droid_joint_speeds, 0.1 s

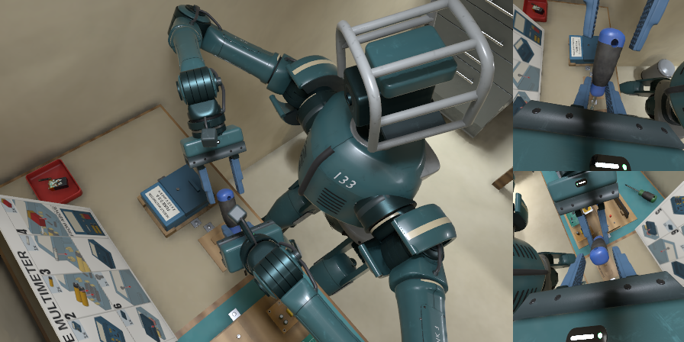R joints 108 43 -75 116 -57 66 -11, 349 -12 306, -1 67 -74, 100 0 -1, 50. L joints 113 54 -92 125 -54 53 -22, 349 45 250, 2 -71 -71, -100 -2 0, 26. Torso joints 357. Base. Camera 496 311 970, -29 -44 -85, -91 41 10

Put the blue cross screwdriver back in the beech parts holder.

[0.08, 0.13, 0.14, -0.10, 0.19, 0.23, -0.09, 0.55, 0.37, -0.04, -0.41, 0.27, -0.74, -0.11, 1.23, 1.00, 0.000, 0.000, 0.000, 0.00]
